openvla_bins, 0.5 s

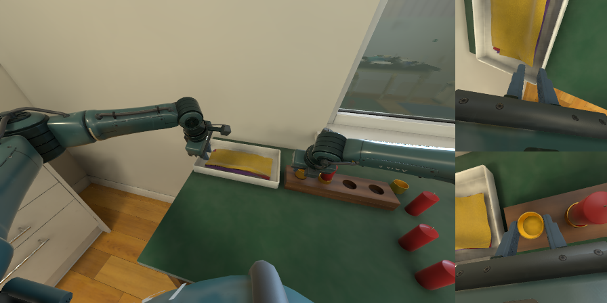R 266 63 574, 14 34 93, 96 18 -21, 40. L -74 8 587, 11 50 86, -25 85 -46, 21. Base. Camera 481, 0 -78 -62

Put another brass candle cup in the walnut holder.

127 129 130 128 128 128 75 128 128 128 128 128 128 49 128 128 128
